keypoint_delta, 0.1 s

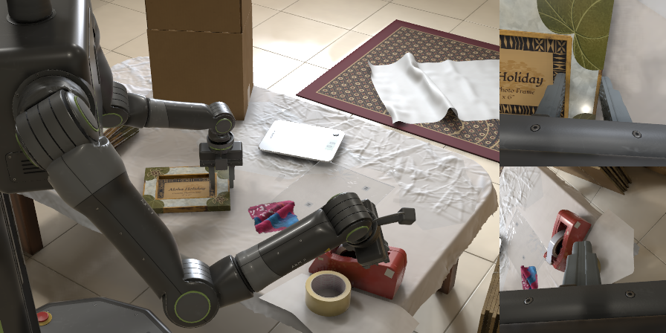R 231 996 1176, 40 75 52, 17 50 -85, 0. L -96 1267 1765, -1 100 5, 100 0 4, 38. Camera 1287, -1 57 82, 100 2 0

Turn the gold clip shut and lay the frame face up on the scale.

R500500500499499501499499501 L501502499489500500509500501
